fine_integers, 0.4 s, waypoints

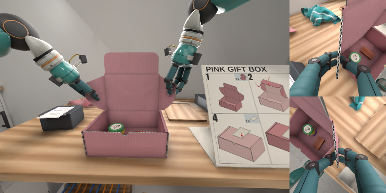R 554 -95 179, 20 22 -95, 66 -75 -4, 0, tips 0 -7 144, 12 6 146, -12 7 146. L 571 190 150, 47 -43 -77, -68 -73 0, 0, tips 0 8 144, 12 -5 146, -12 -6 146. Base. Head 0 15. Camera 201 0 251, 97 0 -26, 0 -100 0
55403,-9486,17869,-27869,-10351,-3973,0,0,-733,14438,1152,610,14637,-1152,695,14554,57055,18968,14976,25537,-10049,9183,0,0,830,14433,1151,-520,14621,-1151,-585,14561,0,0,0,7,2614

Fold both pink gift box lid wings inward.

54135,-7774,17457,-28331,-6110,-4431,0,0,1559,12994,1152,-1325,13694,-1152,-1232,13609,56069,17337,14937,26331,-6489,10016,0,0,-1409,13129,1151,1363,13622,-1152,1309,13602,9,-9,0,2,2613
